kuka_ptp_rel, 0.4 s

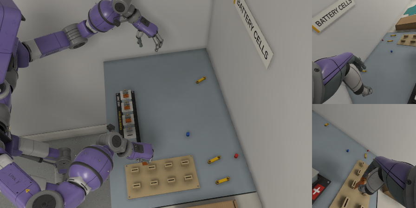R joints 122 53 -107 112 -131 60 -106, 557 -184 129, 0 1 -100, 100 -1 0, 11, tips 15 28 124, 16 63 126, 6 44 65, -10 41 57. L joints 96 36 -25 76 57 -93 -8, 644 271 291, 0 0 -100, -91 42 0, 59, tips 15 -10 124, 24 -84 125, 7 -84 125, -10 -40 66. Torso joints 394. Base. Camera 573 -674 1179, 5 58 -82, 99 -14 -4

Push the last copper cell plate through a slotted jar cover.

R: PTP_REL {A1 1.55, A2 -10.43, A3 2.72, A4 5.83, A5 0.09, A6 10.85, A7 12.30}
R: GRIP(0.0)
R: SET_middle({middle_x 0.0, middle_y 1.0, middle_z -0.6})
R: SET_ring({ring_x 0.0, ring_y 2.1, ring_z -1.1})
L: GRIP(58.7)
